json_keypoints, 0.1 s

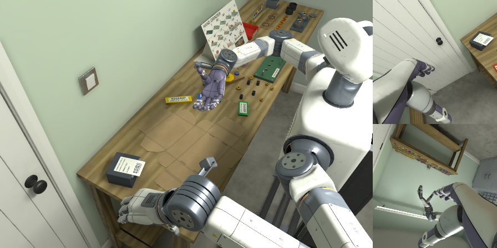R 438 52 512, 8 81 58, -25 58 -77, 96, tips 15 -12 123, 21 106 124, 4 106 125, -13 107 122, -28 104 102. L 335 485 485, 0 0 -100, -100 0 0, 96, tips 15 12 123, 21 -106 124, 4 -106 125, -13 -107 122, -28 -104 102. Base. Camera 130 730 1136, 31 -61 -73, -88 -47 2
{"right": {"points": [428.3, -44.8, 441.7, 452.6, 18.3, 556.5, 423.1, 85.9, 467.0], "thumb": [15.0, -12.1, 123.1], "index": [21.1, 105.7, 124.2], "middle": [4.0, 106.3, 125.3], "ring": [-12.5, 106.7, 121.6], "little": [-28.1, 104.4, 102.2]}, "left": {"points": [334.4, 485.2, 605.3, 276.5, 485.3, 485.2, 392.5, 485.3, 485.4], "thumb": [15.0, 12.0, 123.1], "index": [21.1, -105.6, 124.2], "middle": [4.0, -106.2, 125.3], "ring": [-12.6, -106.9, 121.5], "little": [-28.2, -104.4, 102.2]}, "base": [0.0, 0.0, 0.000]}

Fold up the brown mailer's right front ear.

{"right": {"points": [440.7, -85.2, 408.2, 534.7, -55.6, 497.9, 493.5, 33.8, 436.6], "thumb": [14.9, -12.0, 123.1], "index": [21.1, 105.6, 124.3], "ring": [-12.6, 106.7, 121.6]}, "left": {"points": [334.4, 485.1, 605.8, 276.5, 485.2, 485.8, 392.5, 485.2, 485.9]}, "base": [0.0, -0.2, 0.000]}
